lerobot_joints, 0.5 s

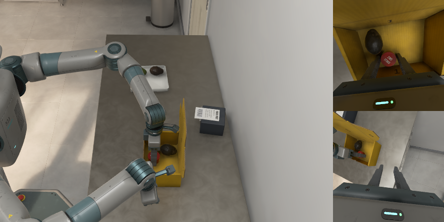R joints 106 53 -95 93 -70 75 32, 672 -275 186, 18 37 -91, 17 -93 -34, 40. L joints 97 13 -105 79 100 -78 64, 669 19 22, 0 0 -100, -1 -100 0, 62. Torso joints 638. Base. Camera 658 -1040 1316, 4 72 -69, 100 -1 4
{"right_j1.pos": 106.0, "right_j2.pos": 52.6, "right_j3.pos": -95.3, "right_j4.pos": 92.7, "right_j5.pos": -70.2, "right_j6.pos": 74.9, "right_j7.pos": 31.7, "right_grip.pos": 31, "left_j1.pos": 97.4, "left_j2.pos": 13.0, "left_j3.pos": -105.4, "left_j4.pos": 79.5, "left_j5.pos": 99.6, "left_j6.pos": -77.7, "left_j7.pos": 64.1, "left_grip.pos": 48, "t1.pos": 637.8, "forward.pos": 0.0, "left.pos": 0.0, "turn_left.pos": 0.0}

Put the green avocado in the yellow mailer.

{"right_j1.pos": 106.1, "right_j2.pos": 52.5, "right_j3.pos": -95.3, "right_j4.pos": 92.8, "right_j5.pos": -70.2, "right_j6.pos": 74.9, "right_j7.pos": 31.9, "right_grip.pos": 31, "left_j1.pos": 104.9, "left_j2.pos": 20.2, "left_j3.pos": -102.4, "left_j4.pos": 84.6, "left_j5.pos": 104.5, "left_j6.pos": -84.1, "left_j7.pos": 61.9, "left_grip.pos": 48, "t1.pos": 638.0, "forward.pos": -0.1, "left.pos": 0.0, "turn_left.pos": 0.0}
